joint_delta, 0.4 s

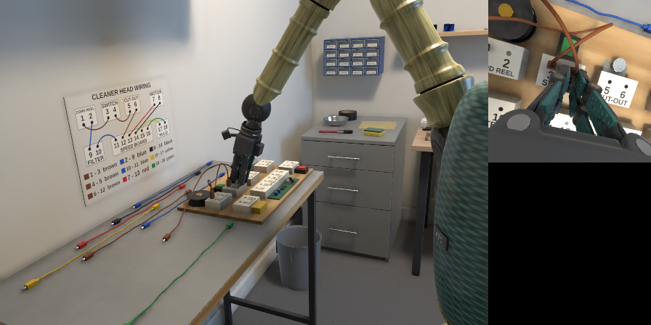R joints 159 18 -20 122 -26 -15 21, 627 -491 64, 29 -12 -95, -39 -92 0, 11. Torso joints 475. Camera 500 701 499, 9 -95 -31, -100 -7 -6

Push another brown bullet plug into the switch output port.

R499500500499500500500510
